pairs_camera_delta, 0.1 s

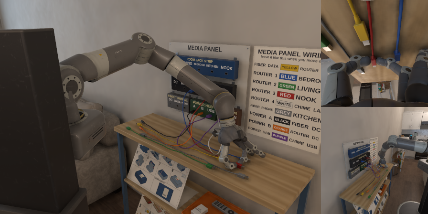R 323 243 1033, 25 97 5, 85 -24 46, 12, tips 0 -21 158, 30 121 160, 0 14 160, -30 119 162. Base. Camera 582, -3 -95 -33

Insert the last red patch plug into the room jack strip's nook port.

position x=+0 y=+1 z=+0 rotation rx=-0.2 ry=-0.1 rz=+0.2 grip=-12 thumb thumb_x=+0 thumb_y=+2 thumb_z=-1 index index_x=+0 index_y=+4 index_z=-4 middle middle_x=+0 middle_y=-4 middle_z=+0 ring ring_x=+0 ring_y=+6 ring_z=-6 | base forward=+0 left=+0 turn_left=+0.0
